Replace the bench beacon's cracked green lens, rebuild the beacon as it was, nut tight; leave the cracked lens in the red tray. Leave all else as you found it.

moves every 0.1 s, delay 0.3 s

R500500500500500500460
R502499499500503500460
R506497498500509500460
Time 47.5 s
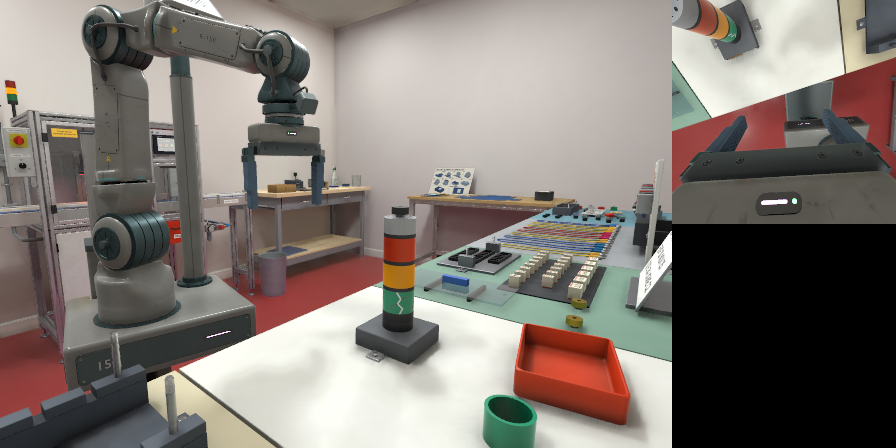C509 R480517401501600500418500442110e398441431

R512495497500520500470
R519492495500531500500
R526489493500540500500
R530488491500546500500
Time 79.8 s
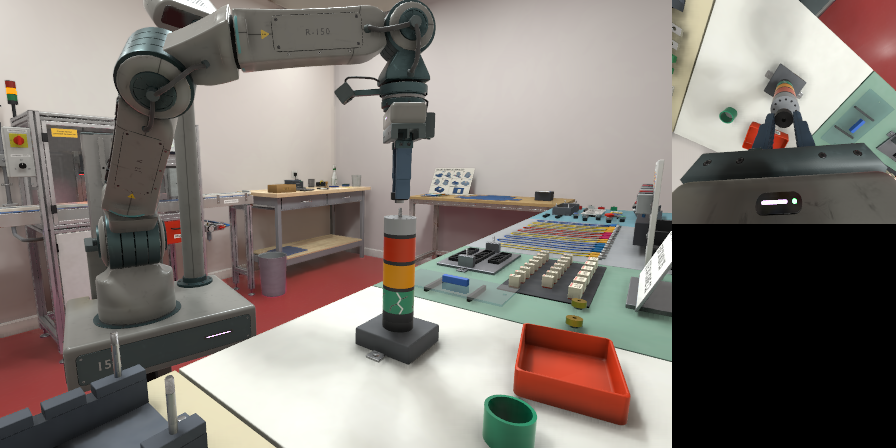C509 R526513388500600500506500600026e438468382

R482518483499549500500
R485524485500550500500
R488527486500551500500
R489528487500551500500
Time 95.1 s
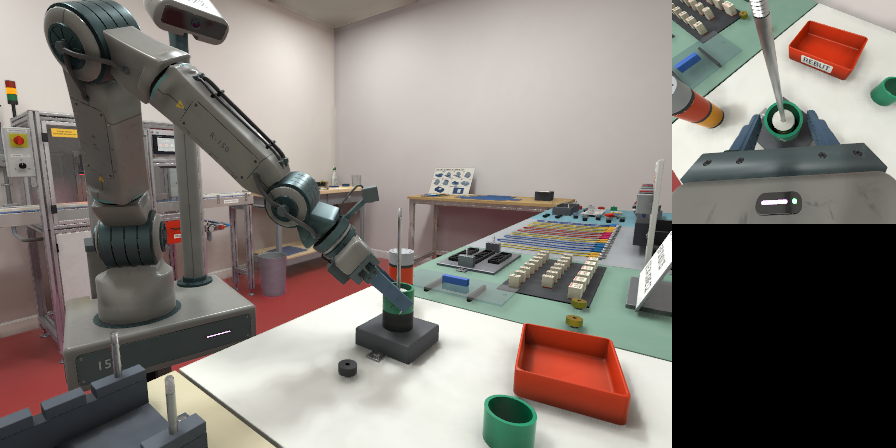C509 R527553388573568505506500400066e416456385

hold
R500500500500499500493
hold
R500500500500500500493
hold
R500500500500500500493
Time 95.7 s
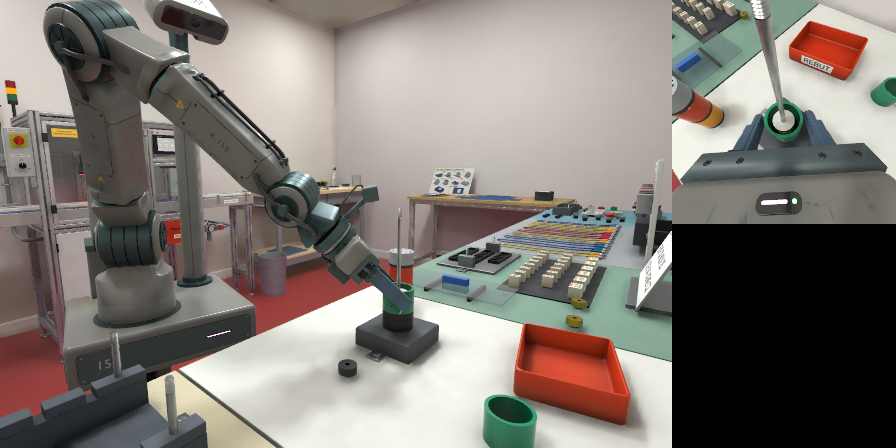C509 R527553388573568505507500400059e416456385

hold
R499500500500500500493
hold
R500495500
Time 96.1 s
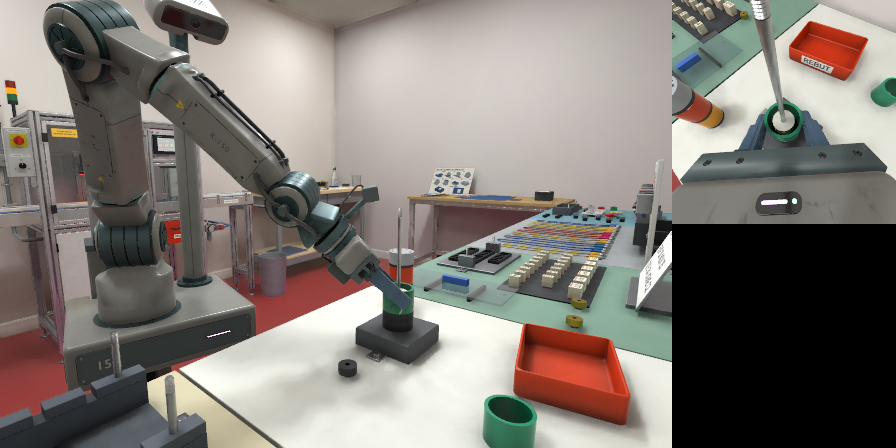C509 R527553388573568505507500400049e416456385

R500487500
R500477500
R499470500
R500462500
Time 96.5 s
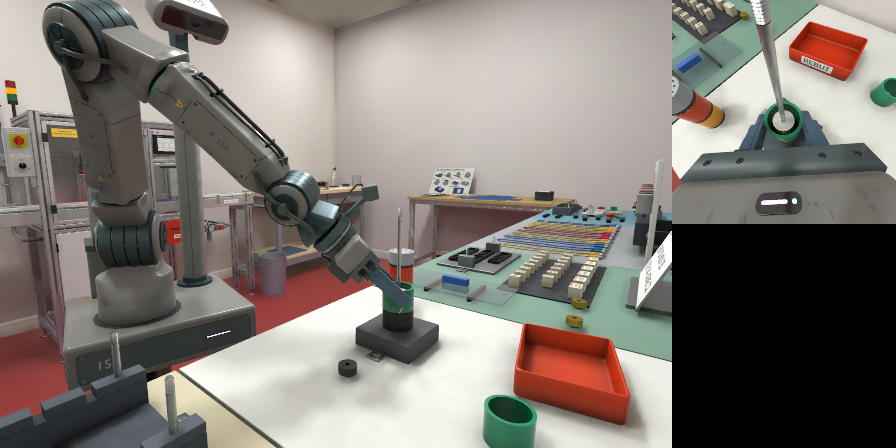C509 R527552388573568505507500400049e416456385

R500455500
R500451500
R500450500
R500452500
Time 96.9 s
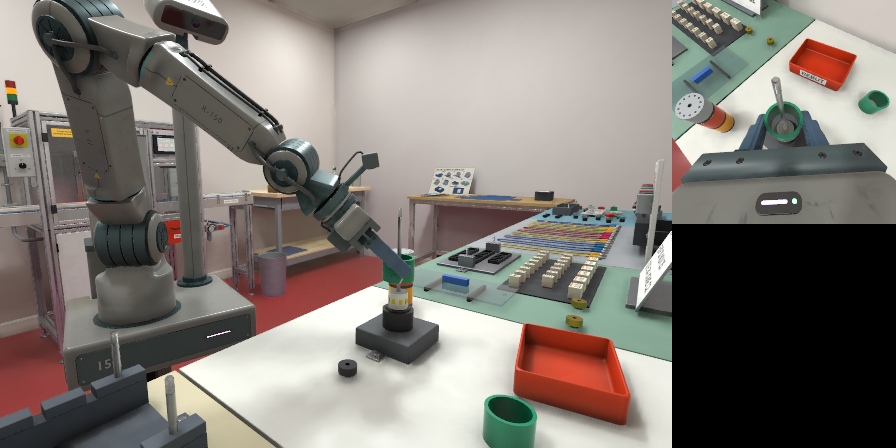C509 R527538388573568505507500400049e410453389

R500455500
R503464499
R507475498500500500500
R515488494
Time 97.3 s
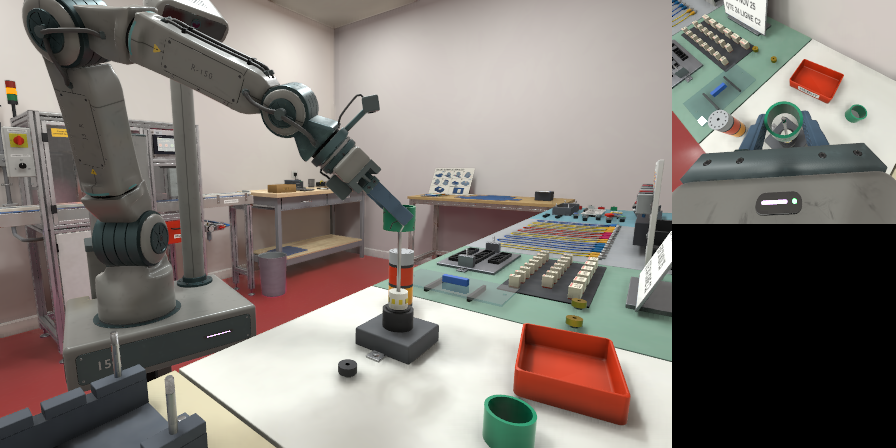C509 R527518388573568505507500400049e402449395

R525501488
R535513484500501499500
R540523481
R541529481500502500500
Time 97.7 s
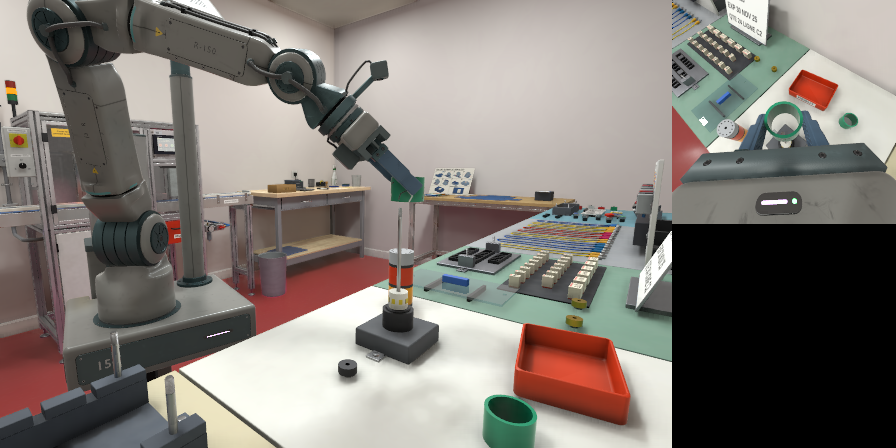C509 R531509386573568505507500400049e402448397

R541534480500502500500
R541536481500502499500
R539537481500502499500
R537537480500503500500
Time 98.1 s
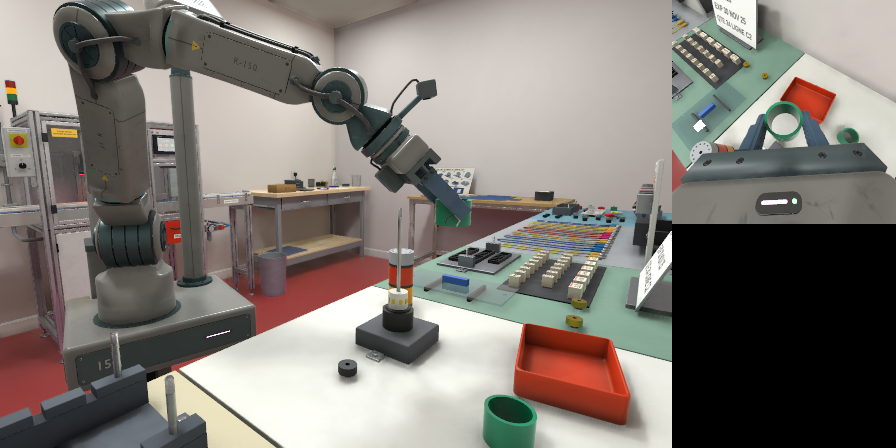C509 R547519379573569504505501400049e417455388

R537538480
R537539480500503499500
R535540480500503499500
R532541482500504499500
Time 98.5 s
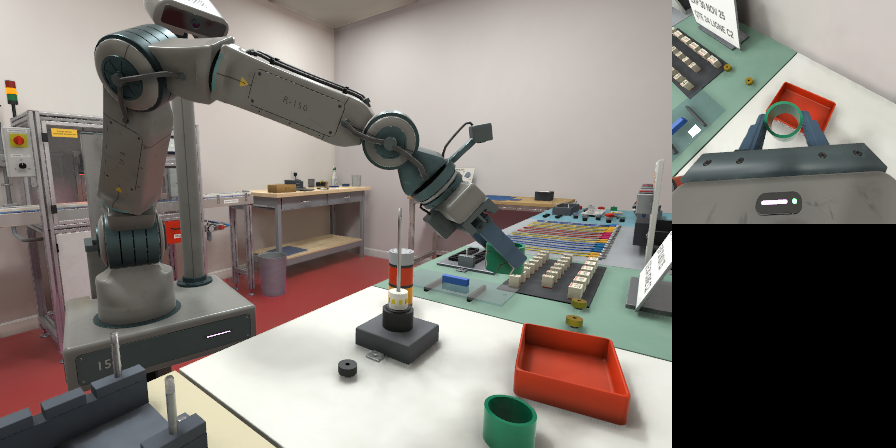C509 R564535372573569502503500400049e434466381

R527542484
R519539488500503499500
R509533493
R502525498
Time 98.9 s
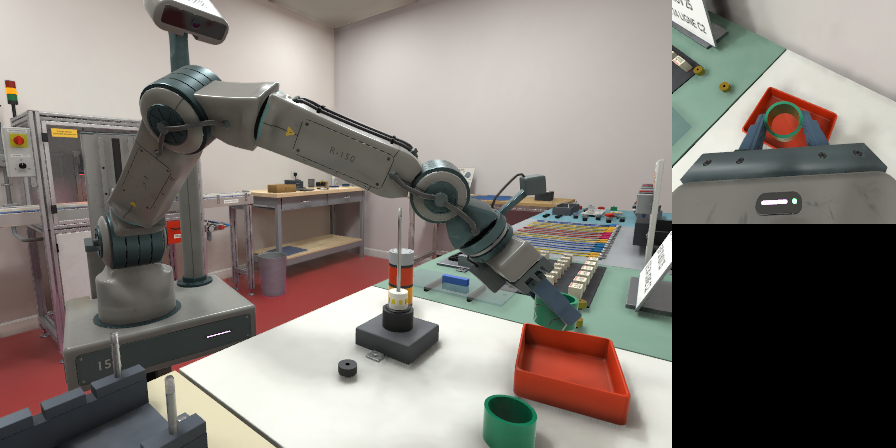C509 R578552364573569499499500400049e450481378

R499518499
R499512499
R499507500
R500504500
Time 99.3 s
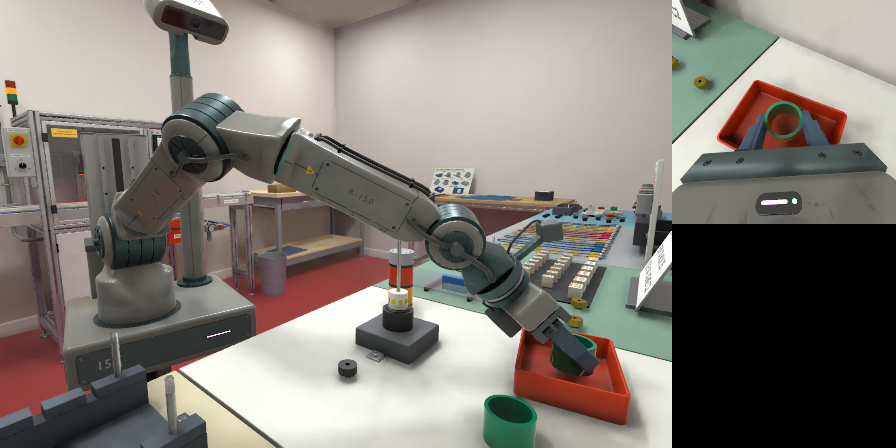C509 R581565362573568498497500400049e457490376

hold
R500500500
hold
hold
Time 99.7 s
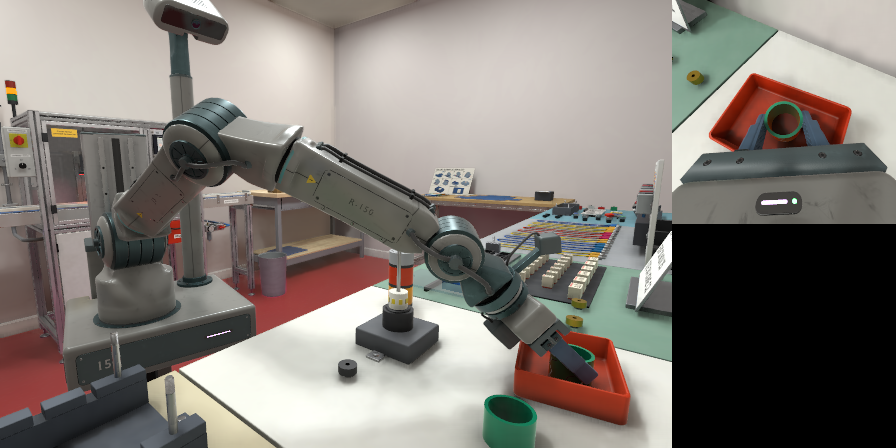C509 R581568362573568498497500400049e457492376

hold
R500499500500500500511
hold
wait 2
R500496500
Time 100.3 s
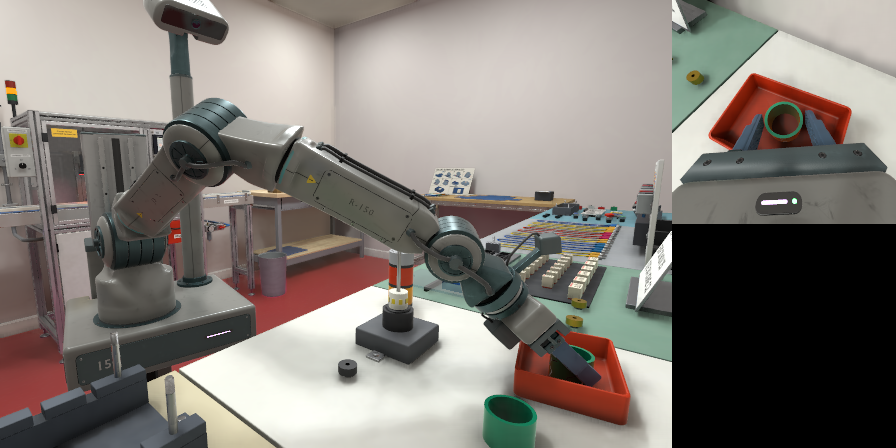C509 R581568362573568498497500400060e457492376

R500489500
R499481500500501500500
R498475499500503500500
R491474495500507501500
R481475487500512501500
